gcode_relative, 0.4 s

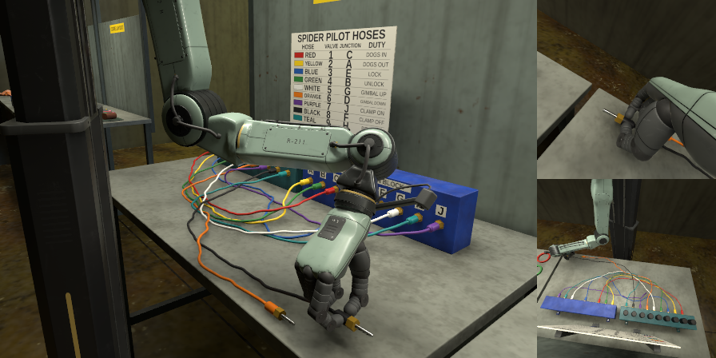R 304 -347 35, 10 -11 -99, -92 -40 -5, 3, tips 22 41 129, 24 70 131, 8 54 76, -13 51 68. Base. Camera 69 -822 415, 24 93 -29, 97 -25 0

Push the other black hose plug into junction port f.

G91 G1 X19.0 Y31.4 Z40.0 A1.2 B-0.5 C11.4 S0.0
